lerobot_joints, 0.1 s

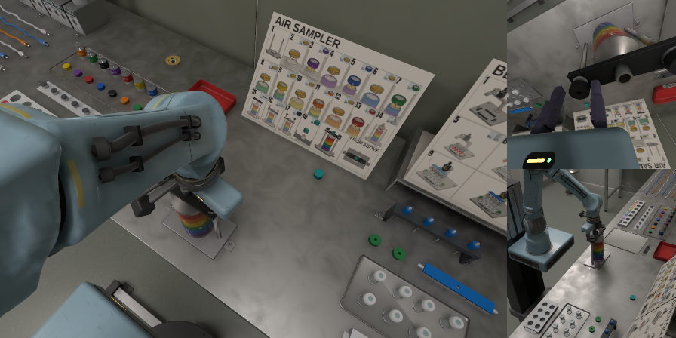R joints 29 12 43 124 -26 55 13, 422 52 212, 1 0 -100, 13 99 0, 41. Torso joints 553. Base. Camera 285 -125 664, 45 26 -86, 55 -83 4
{"j1.pos": 29.3, "j2.pos": 12.0, "j3.pos": 42.6, "j4.pos": 124.1, "j5.pos": -25.8, "j6.pos": 55.1, "j7.pos": 13.2, "grip.pos": 57, "t1.pos": 552.5, "forward.pos": 0.0, "left.pos": 0.0, "turn_left.pos": 0.0}

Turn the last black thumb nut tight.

{"j1.pos": 33.6, "j2.pos": 11.6, "j3.pos": 47.1, "j4.pos": 125.3, "j5.pos": -26.1, "j6.pos": 54.7, "j7.pos": -12.2, "grip.pos": 57, "t1.pos": 552.5, "forward.pos": 0.0, "left.pos": -0.1, "turn_left.pos": 0.0}
